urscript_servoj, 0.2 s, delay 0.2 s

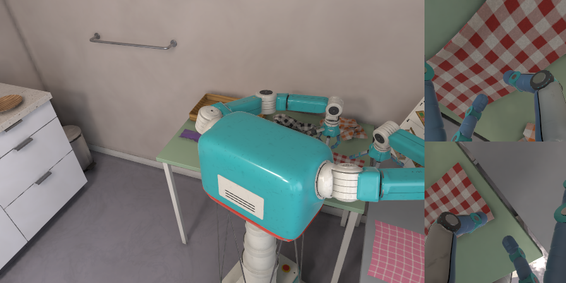R joints 67 78 -64 129 75 -73 -132, 428 -272 146, 32 10 -94, -88 -34 -34, 29, tips 0 -21 123, 93 0 111, 0 21 123, -93 0 111. L joints 85 8 -67 64 79 -92 -3, 471 -52 100, -1 0 -100, -29 96 0, 29, tips 0 21 123, 95 0 110, 0 -21 123, -95 0 110. Torso joints 425. Base. Camera -696 -468 1095, 55 55 -62, 65 -75 -9
servoj([1.1731, 1.3559, -1.1138, 2.2480, 1.3100, -1.2675, -2.3006]) # right
rq_move(195) # right
set_thumb([0.000, -0.021, 0.123]) # right
set_index([0.093, 0.000, 0.111]) # right
set_middle([0.000, 0.021, 0.123]) # right
set_ring([-0.093, 0.000, 0.111]) # right
servoj([1.4755, 0.1424, -1.1746, 1.1218, 1.3776, -1.6052, -0.0472]) # left
rq_move(196) # left
set_thumb([0.000, 0.021, 0.123]) # left
set_index([0.095, 0.000, 0.110]) # left
set_middle([0.000, -0.021, 0.123]) # left
set_ring([-0.095, 0.000, 0.110]) # left
set_torso([0.425])
set_base([0.000, 0.000, 0.0000])

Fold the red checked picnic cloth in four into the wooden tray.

servoj([1.1730, 1.3549, -1.1143, 2.2482, 1.3087, -1.2680, -2.2993]) # right
set_thumb([0.000, -0.022, 0.123]) # right
set_index([0.096, 0.000, 0.109]) # right
set_middle([0.000, 0.022, 0.123]) # right
set_ring([-0.096, 0.000, 0.109]) # right
servoj([1.4515, 0.1111, -1.1930, 1.0768, 1.3531, -1.5724, -0.0670]) # left
rq_move(185) # left
set_thumb([0.000, 0.024, 0.123]) # left
set_index([0.097, 0.000, 0.108]) # left
set_middle([0.000, -0.024, 0.123]) # left
set_ring([-0.097, 0.000, 0.108]) # left
set_base([0.000, 0.000, -0.0001])
